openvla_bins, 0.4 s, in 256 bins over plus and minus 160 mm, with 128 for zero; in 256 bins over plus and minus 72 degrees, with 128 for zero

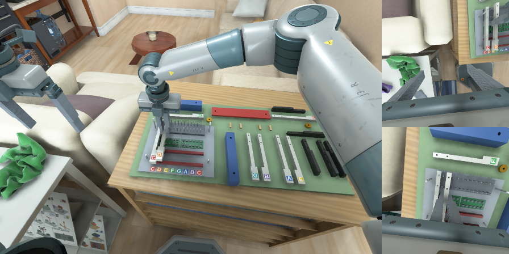R -99 12 660, 0 64 77, 100 7 -5, 12. L -365 -6 460, 0 64 77, 100 7 -6, 128. Base. Camera 587, 0 -64 -77

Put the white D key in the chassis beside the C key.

128 136 137 128 128 128 17 128 128 128 128 128 128 255 128 128 128
